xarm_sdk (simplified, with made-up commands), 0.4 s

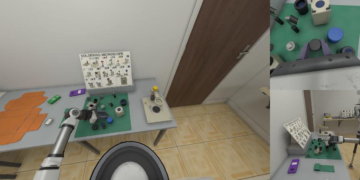R 636 180 33, 30 -64 -71, -90 -43 0, 39. Base. Camera 250 -11 678, 69 -9 -72, -13 -99 0
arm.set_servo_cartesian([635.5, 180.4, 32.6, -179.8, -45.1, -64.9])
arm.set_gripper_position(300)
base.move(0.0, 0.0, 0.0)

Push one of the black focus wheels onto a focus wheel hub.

arm.set_servo_cartesian([635.5, 180.4, 50.0, -179.8, -45.1, -64.8])
arm.set_gripper_position(220)
base.move(0.0, 0.1, 0.0)
